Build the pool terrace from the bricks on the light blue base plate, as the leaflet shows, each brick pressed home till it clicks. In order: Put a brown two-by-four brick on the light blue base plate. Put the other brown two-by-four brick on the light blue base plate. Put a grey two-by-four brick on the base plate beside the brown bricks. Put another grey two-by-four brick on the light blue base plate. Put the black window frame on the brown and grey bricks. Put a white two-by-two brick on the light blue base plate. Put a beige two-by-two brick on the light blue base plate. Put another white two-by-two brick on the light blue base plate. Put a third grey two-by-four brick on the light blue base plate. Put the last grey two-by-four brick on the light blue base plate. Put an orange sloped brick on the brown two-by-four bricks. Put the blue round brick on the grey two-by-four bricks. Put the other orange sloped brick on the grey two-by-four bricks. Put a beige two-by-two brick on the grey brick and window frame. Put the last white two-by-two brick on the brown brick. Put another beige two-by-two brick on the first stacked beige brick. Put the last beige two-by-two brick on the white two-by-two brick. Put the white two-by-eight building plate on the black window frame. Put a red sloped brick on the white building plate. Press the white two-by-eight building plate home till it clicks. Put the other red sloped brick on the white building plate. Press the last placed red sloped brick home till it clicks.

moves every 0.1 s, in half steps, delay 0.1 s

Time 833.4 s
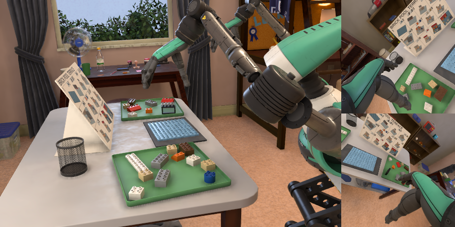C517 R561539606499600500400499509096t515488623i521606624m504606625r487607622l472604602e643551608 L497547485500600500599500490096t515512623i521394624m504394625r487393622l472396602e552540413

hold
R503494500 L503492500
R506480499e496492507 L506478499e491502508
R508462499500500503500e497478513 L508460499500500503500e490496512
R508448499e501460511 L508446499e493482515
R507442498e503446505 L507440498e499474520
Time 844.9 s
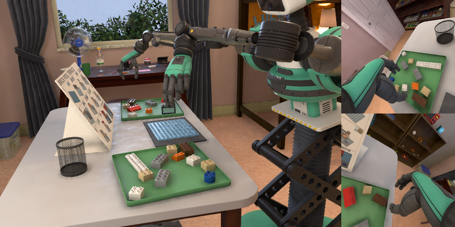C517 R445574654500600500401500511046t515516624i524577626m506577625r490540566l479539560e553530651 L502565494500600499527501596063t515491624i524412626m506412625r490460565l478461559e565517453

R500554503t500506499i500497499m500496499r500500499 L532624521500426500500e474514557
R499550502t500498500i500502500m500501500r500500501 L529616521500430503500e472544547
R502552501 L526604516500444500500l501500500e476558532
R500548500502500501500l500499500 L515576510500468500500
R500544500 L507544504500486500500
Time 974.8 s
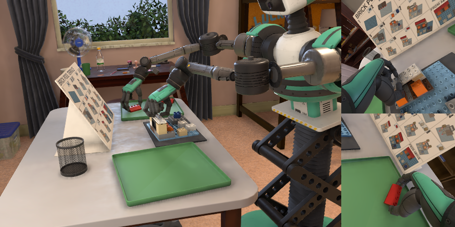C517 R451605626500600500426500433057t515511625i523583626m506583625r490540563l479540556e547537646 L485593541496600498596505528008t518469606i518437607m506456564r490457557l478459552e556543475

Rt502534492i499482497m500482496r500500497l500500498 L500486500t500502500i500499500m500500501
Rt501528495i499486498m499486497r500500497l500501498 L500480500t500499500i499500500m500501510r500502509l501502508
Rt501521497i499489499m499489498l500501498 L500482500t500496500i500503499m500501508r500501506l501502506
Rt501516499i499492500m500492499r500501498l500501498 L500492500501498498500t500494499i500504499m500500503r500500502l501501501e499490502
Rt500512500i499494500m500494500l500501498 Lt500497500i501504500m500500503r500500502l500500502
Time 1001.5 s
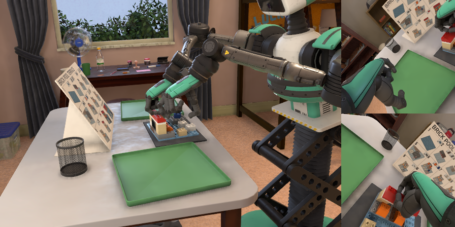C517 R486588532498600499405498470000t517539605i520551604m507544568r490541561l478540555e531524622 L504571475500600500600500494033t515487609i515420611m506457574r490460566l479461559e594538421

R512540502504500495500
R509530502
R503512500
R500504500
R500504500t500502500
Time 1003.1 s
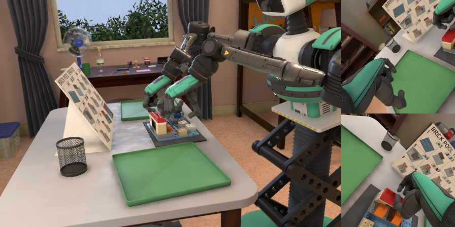C517 R485584532500600500405500469000t517536606i518559608m507543574r490541564l478540558e531522622 L504571474500600500600500494033t515487609i515420611m506457574r490460566l479461559e595538421

R461472491500486500500t499485501i498516500r500499501
R454472490500484500500t498483503i497517502l501499501
R449472489498482499500t498488503i498512503e496494486
R448472491500484500500t499492502i499506502
R448472491499484502500i500501501
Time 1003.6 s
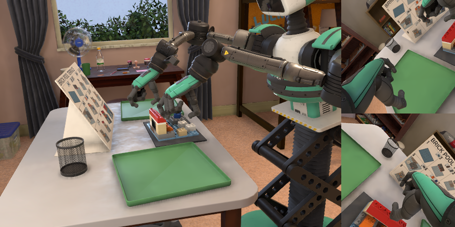C517 R475578529500600501409500458030t516516609i515579610m507544574r490540566l478539559e530521619 L504572474500600500600500494033t515487609i515420611m506457574r490460566l479461559e595538421

R451476491499484502500
R451476491500484500500
R455476489500484500500
R461480491500486500500
R468488495499488502500
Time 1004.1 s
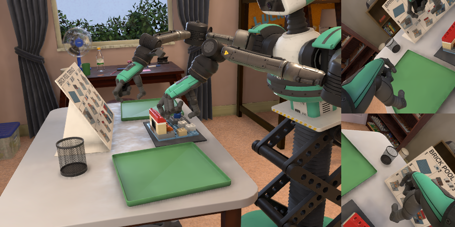C517 R461571526500600501417500445034t515513609i515580611m507544574r490540566l479539559e528521613 L504572474500600500600500494033t515487609i515420611m506457574r490460566l479461559e595538421

R475498495499492502500
R483506499
R491510498500498500500
R498510499
hold
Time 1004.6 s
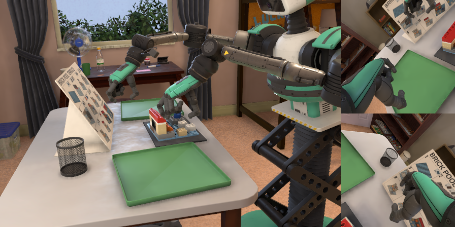C517 R456572526500600500420500441034t515513609i515580611m507544574r490540566l479539559e526523609 L504572474500600500600500494033t515487609i515420611m506457574r490460566l479461559e595538421

hold
hold
hold
hold
hold
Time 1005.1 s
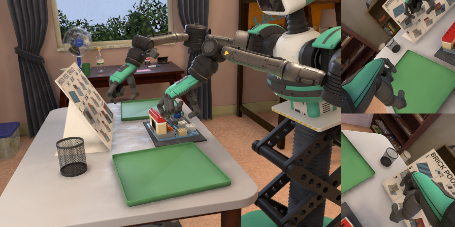C517 R457572526500600500420500441034t515513609i515580611m507544574r490540566l479539559e526523609 L504572474500600500600500494033t515487609i515420611m506457574r490460566l479461559e595538421

hold
hold
hold
hold
hold
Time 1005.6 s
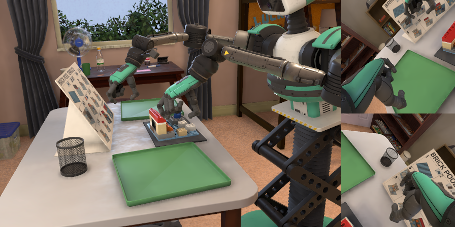C517 R457572526500600500420500441034t515513609i515580611m507544574r490540566l479539559e526523609 L504572474500600500600500494033t515487609i515420611m506457574r490460566l479461559e595538421

done
